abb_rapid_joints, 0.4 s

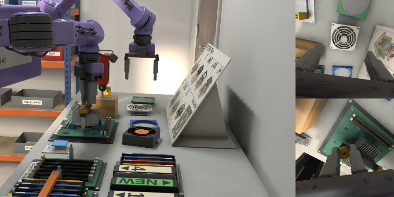R joints 97 9 85 106 64 102 4, 351 72 93, 0 0 -100, 87 -49 0, 24. L joints 159 39 10 114 -30 -69 -30, 453 314 136, 0 0 -100, 97 26 0, 94. Torso joints 706. Base. Camera 869 -1080 415, -26 94 -24, 96 28 4
T_ROB_R: MoveAbsJ [96.5,9.1,85.0,105.9,63.8,101.7,4.1], vmax, fine, tool0;
T_ROB_R: g_MoveTo 24.5;
T_ROB_L: MoveAbsJ [158.9,39.2,10.0,113.9,-30.1,-68.6,-29.9], vmax, fine, tool0;
T_ROB_L: g_MoveTo 94.0;
Set_torso [705.6];
Set_base [0.0,0.0,0.0];

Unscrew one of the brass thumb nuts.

T_ROB_R: MoveAbsJ [98.0,8.9,83.8,105.9,65.7,99.9,-10.3], vmax, fine, tool0;
T_ROB_R: g_MoveTo 14.5;
